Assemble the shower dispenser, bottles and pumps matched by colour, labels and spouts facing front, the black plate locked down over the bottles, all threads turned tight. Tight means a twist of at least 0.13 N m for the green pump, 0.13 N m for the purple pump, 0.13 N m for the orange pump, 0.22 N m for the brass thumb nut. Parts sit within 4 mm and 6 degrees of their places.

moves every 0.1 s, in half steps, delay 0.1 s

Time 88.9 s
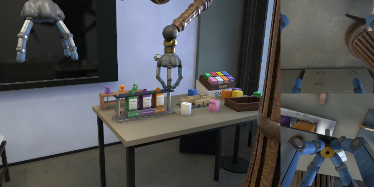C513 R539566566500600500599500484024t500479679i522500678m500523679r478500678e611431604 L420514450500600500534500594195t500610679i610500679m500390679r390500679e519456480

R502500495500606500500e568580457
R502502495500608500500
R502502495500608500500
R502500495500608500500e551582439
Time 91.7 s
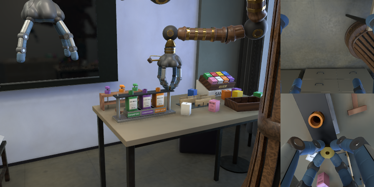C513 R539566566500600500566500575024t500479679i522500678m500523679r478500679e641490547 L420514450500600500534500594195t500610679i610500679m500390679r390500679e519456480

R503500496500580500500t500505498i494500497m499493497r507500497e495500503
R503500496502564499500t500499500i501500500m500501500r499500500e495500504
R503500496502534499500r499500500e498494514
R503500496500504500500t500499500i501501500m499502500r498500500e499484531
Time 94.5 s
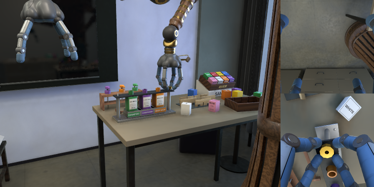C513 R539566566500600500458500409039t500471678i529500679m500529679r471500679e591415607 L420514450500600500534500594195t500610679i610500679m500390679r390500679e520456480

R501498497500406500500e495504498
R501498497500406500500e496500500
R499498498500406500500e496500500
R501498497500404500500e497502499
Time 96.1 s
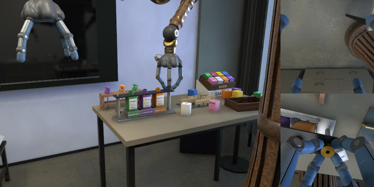C513 R539566566500600500599500488028t500476679i525501680m500523680r478500679e591415607 L420514450500600500534500594195t500610679i610500679m500390679r390500679e519456480

Rt500511494i482500491m500482491r516500491
R503500496
hold
hold
R501498497500508500500t500512494i481500490m500482490r517500491e515514499
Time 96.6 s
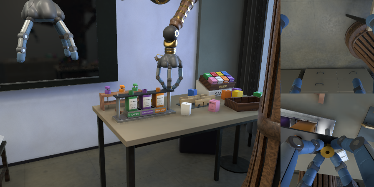C513 R539566566500600500599500487025t500477679i524500679m500521679r479500678e591415607 L420514450500600500534500594195t500610679i610500679m500390679r390500679e519456480

R501498497500520500500e535526499
R504498498500540500500
R502500499500560500500t500513493i480501489m499481489r518499490
R501500497500582500500t500514493i479502489m499480489r519499489
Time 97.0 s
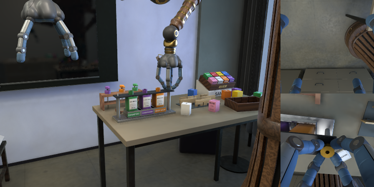C513 R539566566500600500596500471025t500477679i524499679m501521679r479500678e598420607 L420513450500600500534500594195t500610679i610500679m500390679r390500679e519456480

R503498496502598499500t500515492i478502488m499478488r521499488e577568481
R503498496502604499500
R504500498500604500500
R504500498500604500500
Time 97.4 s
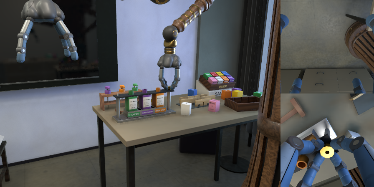C513 R539566566500600499547499412024t500477678i523500679m500521679r479500678e617437601 L420514450500600500534500594195t500610679i610500679m500390679r390500679e519456480

R503498496502606499500
R505498496502606499500e559580448
R505500496502604499500
R505500496502604499500
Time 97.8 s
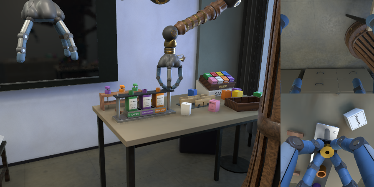C513 R539566566500600499479499402024t500477678i523500679m500521679r479500679e628449593 L420514450500600500534500594195t500610679i610500679m500390679r390500679e519456480

R505498496502604499500
R505500496500604500500
R505500496500604500500e528580418
R504498494501606497500
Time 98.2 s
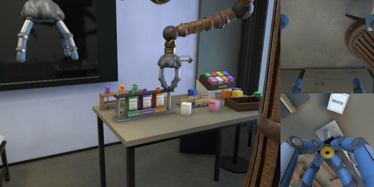C513 R539566567500600500416499446024t500478678i523500679m500521679r479500679e638465579 L420514450500600500534500594195t500610679i610500679m500390679r390500679e519456480

R504500494501606497500
R504500494502604499500
R504498494502602499500
R504500494500600500500
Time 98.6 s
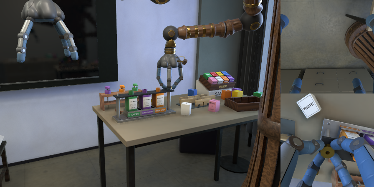C513 R539566567500600500403500523024t500478678i523501679m500522679r479501679e642481560 L420514450500600500534500594195t500610679i610500679m500390679r390500679e519456480

R502500495500598500500e488540442
R502498495501596497500e488516479
R502500495501594497500e491504500
R502500495500594500500e495500503
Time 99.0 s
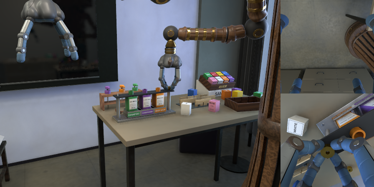C513 R539566567500600500445500583024t500478678i523501679m500522679r479501678e642490547 L420513450500600500534500594195t500610679i610500679m500390679r390500679e519456480

R502498495500594500500e496500502
R502498495500594500500e495500503
R500500496500594500500e495500503
R500500496500594500500e495500503
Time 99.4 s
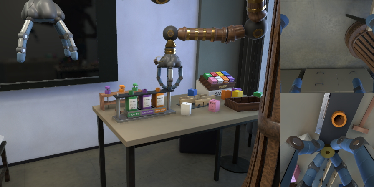C513 R539566566500600500514500599024t500478678i523500679m500522679r479501678e642490547 L420514450500600500534500594195t500610679i610500679m500390679r390500679e519456480

R500498496500594500500e495500503
R501498497500592500500t500511494i483501491m500482490r517499491e496500506
R501498497500580500500t500504498i494500497m500494497r506500497e497500504
R501498497500562500500t500499500i501500500m500501500r499500500e496502502
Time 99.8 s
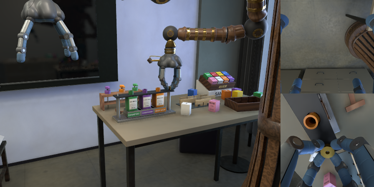C513 R539566566500600500575500566024t500478678i523500679m500522679r479500678e641489548 L420514450500600500534500594195t500610679i610500679m500390679r390500679e519456480

R501498497500532500500t500499500r499500500
R501498497500500500500t500499500i501501500m500502500r498500500
R501498497500468500500t500498500i502501500m500502500r498500500e500480533
R501498497501444502500t500496499i504500499m500506499r494500499
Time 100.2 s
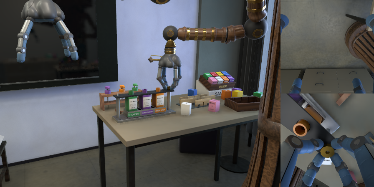C513 R539566566500600499588500547029t500475679i526500679m500524679r477501679e642488550 L420514450500600500534500594195t500610679i610500679m500390679r390500679e519456480

R501498497501418502500t500496500i504499499m500506499r495500500
R503498496500400500500t500498500i502499500m500504500e493436594
R501498497500392500500
R501498497498390501500
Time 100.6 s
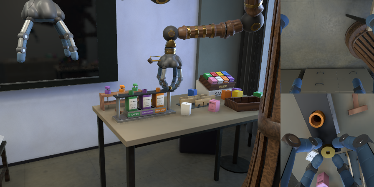C513 R539566566500600500551500586038t500471679i529500678m500529679r472501679e642479564 L420514450500600500534500594195t500610679i610500679m500390679r390500679e519456480

R501496497498392501500
R501496497498392501500e462420584
R501498497498392501500
R502498499500392500500
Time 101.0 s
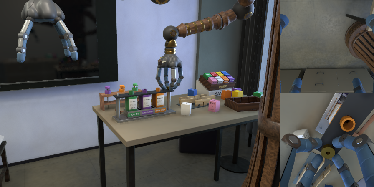C513 R539566566500600500470500595038t500471679i529500679m500530679r472501679e636462583 L420514450500600500534500594195t500610679i610500679m500390679r390500679e519456480

R501498497500392500500e441420563
R501498497498392501500
R501496497497392499500
R501496497499392498500
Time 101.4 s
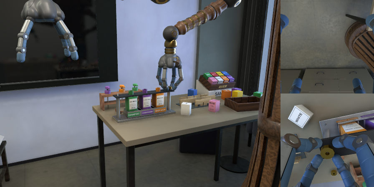C513 R539567566500600500406500533038t500471679i529500679m500530679r472501679e621441599 L420514450500600500534500594195t500610679i610500679m500390679r390500679e519456480

R501498497500390500500e419424538
R501498497498390501500
R501496497500392500500
R503496496500394500500e406428516
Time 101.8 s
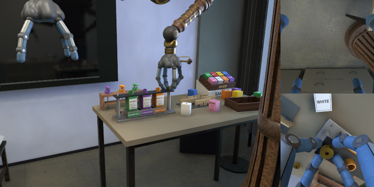C513 R539566566500600500408500462038t500471679i529500679m500530679r472501679e608428605 L420514450500600500534500594195t500610679i610500679m500390679r390500679e519456480

R503498496499398498500
R502498499499404498500e436462501
R501498497500406500500e478488499
R504498498500406500500e496498500
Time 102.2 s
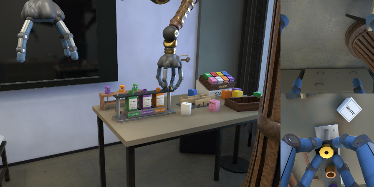C513 R539566566500600500461500408038t500471679i529500679m500530679r472501679e591416607 L420514450500600500534500594195t500610679i610500679m500390679r390500679e519456480

R503498496500406500500e496500500
R501498497500406500500e496500500
R501498497500404500500e495504498
R499498498500404500500e497502499
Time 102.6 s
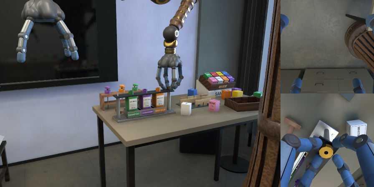C513 R539566566500600500532500405038t500471679i529500679m500530679r472501679e591415607 L421513450500600500534500594195t500610679i610500679m500390679r390500679e520456480

R500498496500406500500e500502500
R500498496500406500500e497504499
R503498496500406500500e496500500
R502498499501412502500e496498500
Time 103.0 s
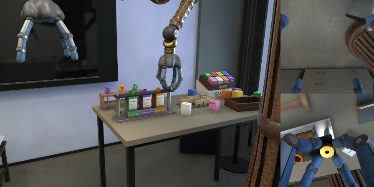C513 R539566566501600500587499450038t500471679i529500679m500530679r472501679e591416607 L420514450500600500534500594195t500610679i610500679m500390679r390500679e519456480

R501498497501424502500e497502499
R501498497500446500500t500504500i495500500m500494500r505499500e497502499
R501498497500468500500e497502499
R501498497500486500500t500504500i494500500m500494500r505500500
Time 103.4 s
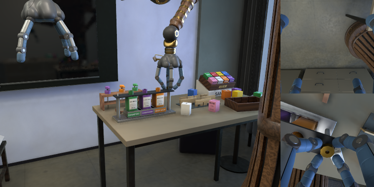C513 R539566566500600500600500504037t500472679i528500679m500529679r472500679e591416607 L420513450500600500534500594195t500610679i610500679m500390679r390500679e519456480

R501498497500496500500t500504501i494500500m500494500r505500500
Rt500499500i499500499m500494499r505500500
Rt500503498i495500497m500495497r505500497
Rt500509495i486500493m500487493r512500493
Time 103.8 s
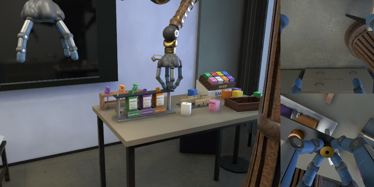C513 R539566566500600500599500511028t500475680i524500680m500523680r477500680e591415607 L420514450500600500534500594195t500610679i610500679m500390679r390500679e519456480

R500500496500504500500t500512494i482500491m500484491r515500491e506510499
R500498496500512500500e522520499
R503498496500528500500t500510495
R503498496500550500500t500511494i481500490m500482490r516500491e547536496
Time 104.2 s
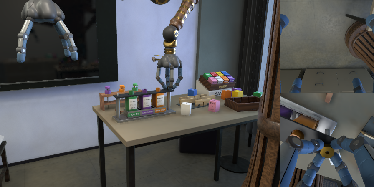C513 R539566566500600500600500507026t500477678i523500679m500522679r478500678e594417607 L420514450500600500534500594195t500610679i610500679m500390679r390500679e519456480

R503498496500572500500t500510495i482500491m500484491r515500492
R501498497500590500500t500512494i480500490m500482490r517500491
R501498497500600500500t500513493i478499488m500480489r519500489
R503498496502602499500t500514492m500479488r521500488e577574471
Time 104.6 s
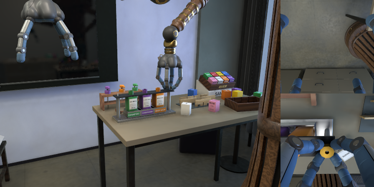C513 R539566566500600499590499457025t500477678i523500679m500522679r478500678e607427605 L420514450500600500534500594195t500610679i610500679m500390679r390500679e519456480

R503498496502602499500m501479488
R503498496502604499500
R503498496502604499500
R503498496503602501500
